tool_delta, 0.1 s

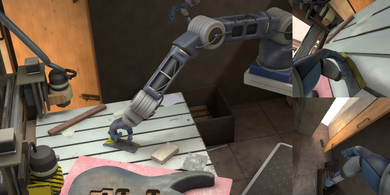R 84 915 1936, 0 100 0, -82 0 57, 81, tips 13 -10 103, 18 89 104, 3 90 105, -11 90 102. L -163 1091 1372, 0 100 0, 90 0 -44, 35, tips 13 -16 104, 20 -63 105, 5 -63 105, -8 -34 56. Camera 1914, -4 55 83, 100 7 0

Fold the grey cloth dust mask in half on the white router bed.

R500500500500500500500 L499500508500500500501t500500500i500500500m500500500r500500500
